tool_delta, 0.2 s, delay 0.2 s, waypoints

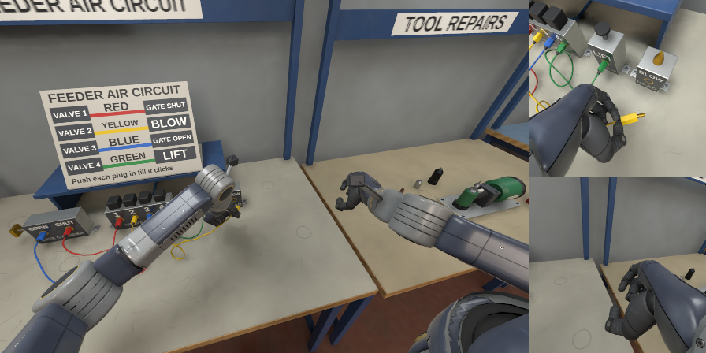R 201 398 410, -38 82 43, 41 -26 87, 14, tips 17 26 106, 18 68 108, 7 43 74, -10 40 66, -21 39 60. L -100 525 443, 48 86 15, 83 -39 -39, 0, tips 17 -37 106, 19 -54 107, 7 -45 63, -10 -43 56, -22 -42 51. Base. Camera 601, 0 63 78, 100 0 0

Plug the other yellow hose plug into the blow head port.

R500500500500500500501t500500500i500500500m500500500r500500500l500500500 L506500506499514469500t500496498i500503498m500500501r500500500l500500500 B500500500
